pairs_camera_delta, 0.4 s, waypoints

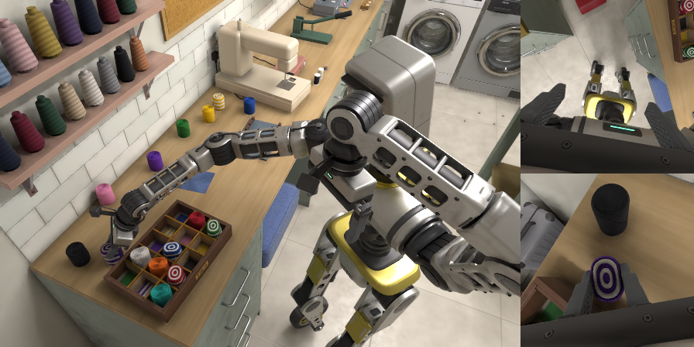R -450 226 1089, -53 70 48, -29 -69 67, 36. L 128 69 653, -1 70 71, -48 -63 61, 110. Base. Camera 993, 1 -70 -71

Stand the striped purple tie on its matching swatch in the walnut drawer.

R: position x=+5 y=-18 z=-18 rotation rx=+0.0 ry=+0.1 rz=+0.0 grip=-1 | L: position x=+0 y=+0 z=+0 | base forward=+0 left=+0 turn_left=+0.0
